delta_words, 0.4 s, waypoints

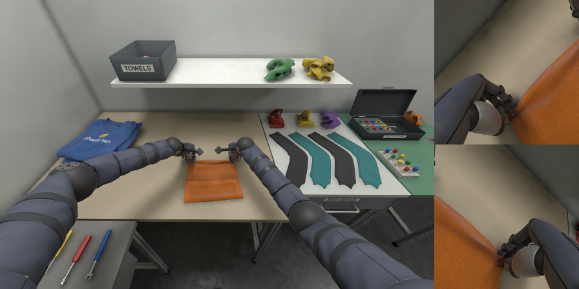R 77 635 568, -1 100 1, -15 -1 99, 0, tips 15 39 125, 22 53 126, 4 51 125, -13 47 122, -28 49 110. L -134 635 565, 0 100 1, -21 1 -98, 0, tips 16 -46 121, 25 -58 126, 4 -55 124, -13 -52 122, -27 -53 109. Base. Head 0 43. Camera 655, 0 68 73, 100 0 0

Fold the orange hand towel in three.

R right 1 up 24 near 7 tipaway 3 ccw 4 open 1t504538480i497478489m501490494r500501500l500501500 L right 2 up 26 near 8 tipaway 3 ccw 1 tipright 1t503475486i495519492m501508496r500501500l500500500 B500500500 E501500
